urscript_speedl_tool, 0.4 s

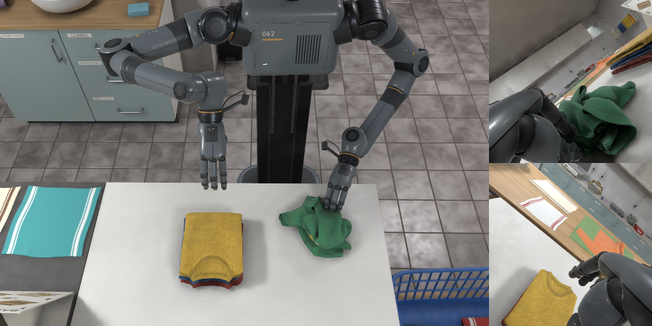R -95 1001 748, 0 100 0, -1 0 -100, 96, tips 17 -13 122, 29 106 123, 6 107 125, -18 107 121. L 231 1258 784, -20 83 -52, 30 56 78, 0, tips 16 -37 125, 24 -53 126, 6 -53 125, -13 -48 121. Base. Camera 1284, -2 80 60, 100 3 0

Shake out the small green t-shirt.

speedl(in_tool([0.000, 0.000, 0.000, 0.00, 0.00, 0.00]), a=5) # right
rq_move(0) # right
set_thumb([0.000, 0.000, 0.000]) # right
set_index([0.000, 0.000, 0.000]) # right
set_middle([0.000, 0.000, 0.000]) # right
set_ring([0.000, 0.000, 0.000]) # right
speedl(in_tool([0.001, 0.006, 0.001, 0.00, 0.00, 0.00]), a=5) # left
rq_move(255) # left
set_thumb([0.000, 0.000, 0.000]) # left
set_index([0.000, 0.000, 0.000]) # left
set_middle([0.000, 0.000, 0.000]) # left
set_ring([0.000, 0.000, 0.000]) # left
set_base([0.000, 0.000, 0.000])
